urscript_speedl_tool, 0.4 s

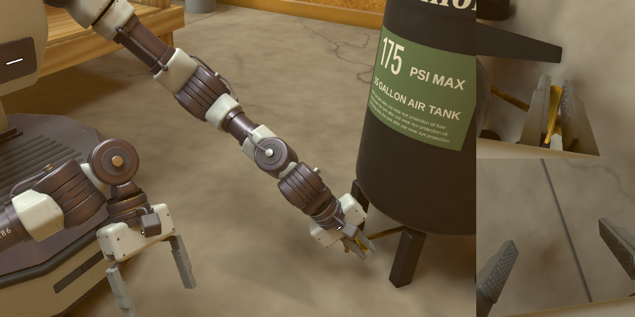R -119 548 442, 32 84 -44, -64 -15 -75, 104. L 281 658 646, 69 72 -11, -73 67 -14, 14. Camera 731, 0 54 84, 100 0 0

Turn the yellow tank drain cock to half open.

speedl(in_tool([0.000, 0.000, 0.000, 0.00, 0.00, 0.00]), a=5) # right
rq_move(0) # right
speedl(in_tool([0.012, 0.028, -0.022, -0.11, 0.44, 0.47]), a=5) # left
rq_move(255) # left
